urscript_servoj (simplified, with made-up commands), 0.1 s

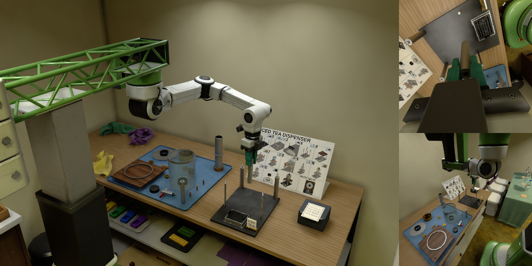R joints 2 87 99 102 -86 -82 0, 588 -359 297, 0 0 -100, -96 26 0, 21. Torso joints 611. Base. Camera -685 -869 1073, 77 47 -42, 51 -86 -2
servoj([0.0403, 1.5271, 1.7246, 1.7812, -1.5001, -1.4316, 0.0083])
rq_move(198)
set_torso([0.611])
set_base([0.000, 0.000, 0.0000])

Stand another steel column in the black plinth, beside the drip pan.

servoj([0.1729, 1.5228, 1.7143, 1.6810, -1.5082, -1.4312, -0.0236])
rq_move(255)
set_torso([0.609])
